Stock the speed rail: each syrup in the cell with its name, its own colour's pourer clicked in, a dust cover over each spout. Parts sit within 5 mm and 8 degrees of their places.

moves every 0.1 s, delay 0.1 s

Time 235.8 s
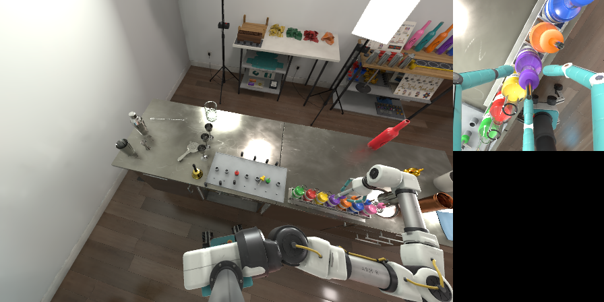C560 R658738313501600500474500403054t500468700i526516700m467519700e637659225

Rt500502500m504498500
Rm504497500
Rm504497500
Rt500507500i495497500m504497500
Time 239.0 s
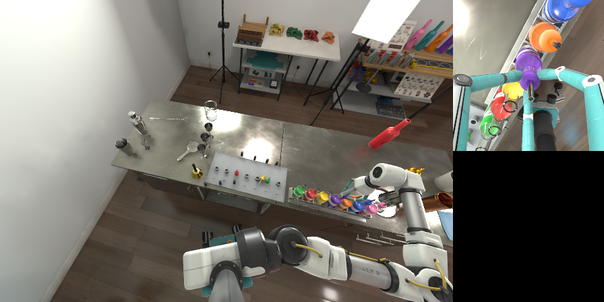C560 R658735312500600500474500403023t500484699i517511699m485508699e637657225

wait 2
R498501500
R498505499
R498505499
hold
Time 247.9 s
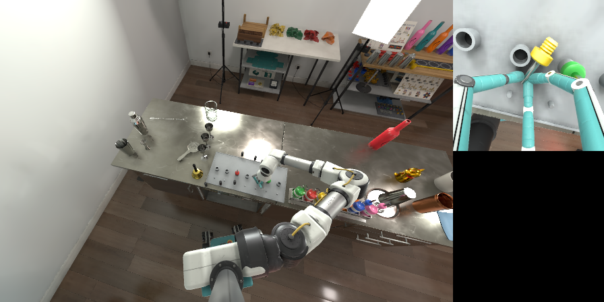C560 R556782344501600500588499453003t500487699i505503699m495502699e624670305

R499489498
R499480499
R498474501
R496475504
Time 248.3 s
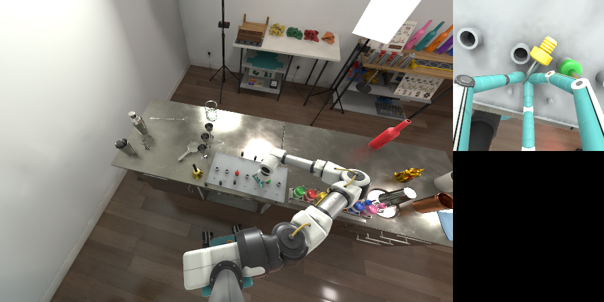C560 R556778344501600500588500453002t500487699i504503699m496502699e625669304

R491482512e496494507
R486489521e489497516
R482495530e483500523
R480498534
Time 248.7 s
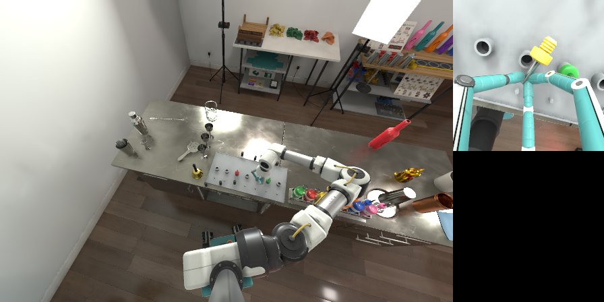C560 R553773349501600500588500453002t500487699i504503699m496502699e624667306

R478499536
R478499535
R482502529
R487506521
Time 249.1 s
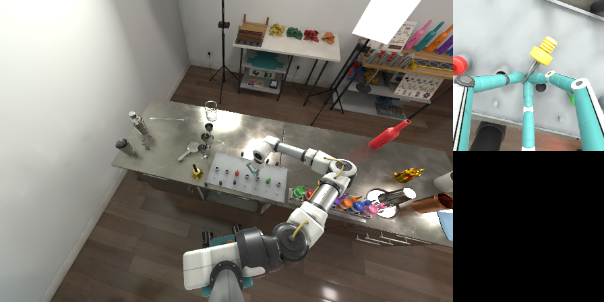C560 R546773361501600500588499453002t500487699i504503699m496502699e616669315

R493513510i487492494
R497517504
R499519500
R499518499
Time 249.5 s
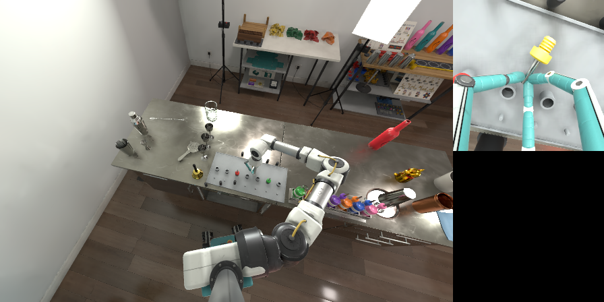C560 R544777365501600500588499453002t500487699i504503699m496502699e612671319

R499513498
hold
hold
hold
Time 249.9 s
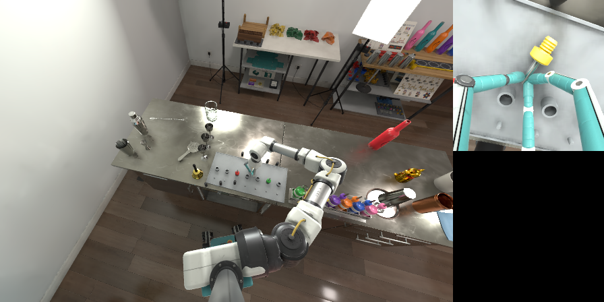C560 R544782365501600500588499453002t500487699i504503699m496502699e611673320

hold
R499498499t500505498i493496497m506497497
R499497499t500501500i500500501m500500501
R499496499t500499500i501500500m499500500
R499494499t500498500i502500500m499500500
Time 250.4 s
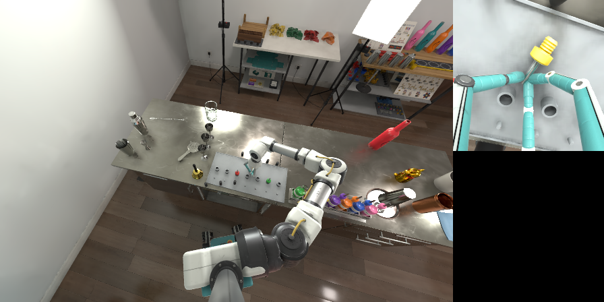C560 R544782365501600500588499453005t500486699i505504700m495503699e611673320

R499490499t500498500i502500499m499501499
R500485500t500498500i502501500m498501500
R502477503500501500500t500492500i511506500m489507500
R504471506500503500500t500486500i516509500m484509500
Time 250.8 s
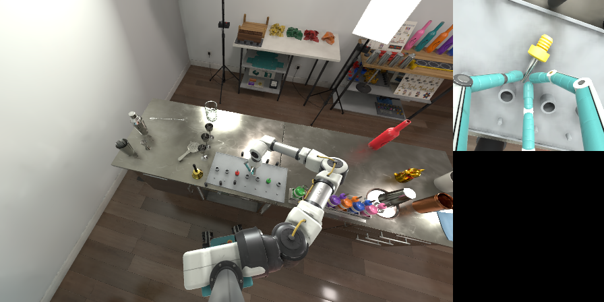C560 R544778366501600500588499453009t500483699i507504699m493504699e611672319

R504475507500512500500t500485500i516509500m484509500e506488497
R503483506500522500500t500492500
R503490505500532500500t500499500
R504494505500538500500t500503500i502501500
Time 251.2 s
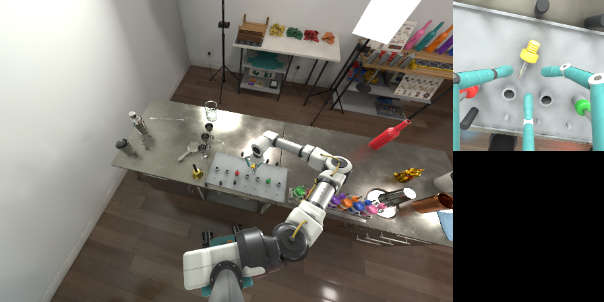C560 R546771368500600500580500439046t500468699i524514699m476514699e613669319

R504495505500541500500m499501500
R504495506500542500500
R504496506500542500500t500500501
R504496507500542500500
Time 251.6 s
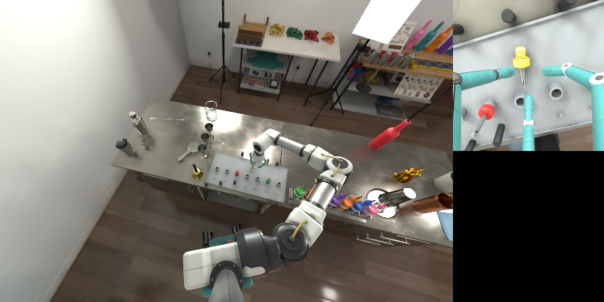C560 R547770370500600500543500410046t500471699i526515700m474515699e613669318

R504497506501542500500
R504497507501542500500e500500500
R505498506500542500500e500499500
R504498507500541500500e499500501
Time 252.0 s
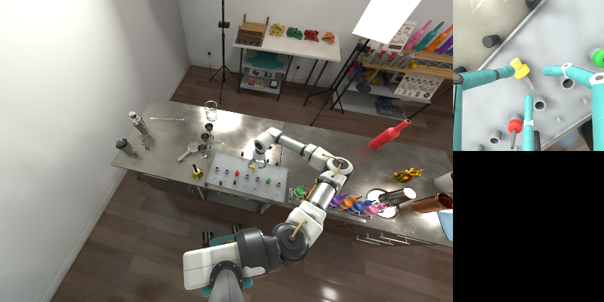C560 R549769373500600500495500400046t500471700i526515700m474515699e613669318

R504498506500540500500
R503499506500537500500
R503499504500530500500
R502499503500523500500
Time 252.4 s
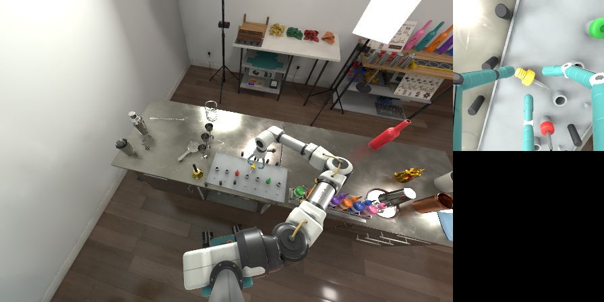C560 R551769376500600500452500412046t500471700i526515700m474515699e613669318

hold
R500498500500507500500
hold
hold
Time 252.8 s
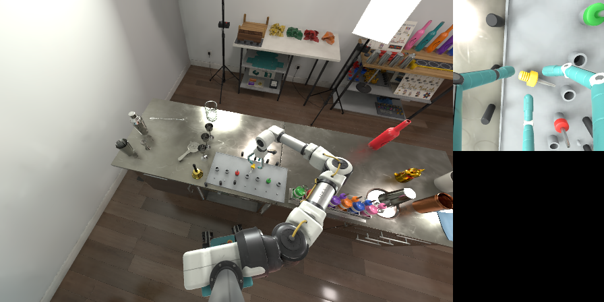C560 R551769376500600500438500421046t500471700i526515700m474515699e613670318

hold
R497500499501496499500
R495501500501492499500
R492504501501487499500
R491506502500485500500
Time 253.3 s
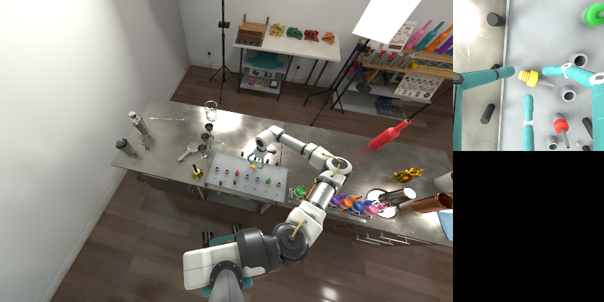C560 R550769377500600500441500419046t500471700i526515700m474515699e613670319

R491511502500487500500
R492515501500491500500
R495520500
R497521500501498500500
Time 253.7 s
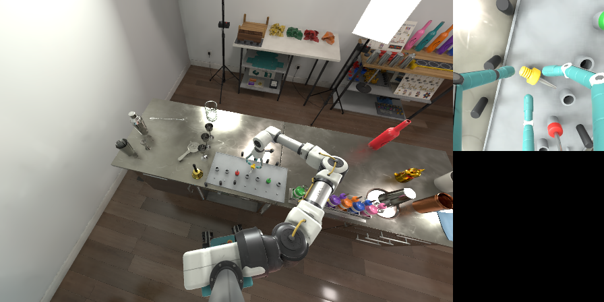C560 R548773377500600500453500411046t500471700i526515700m474515699e610672320

R499519499
R499516498e496506502
R499510498e498502501
hold
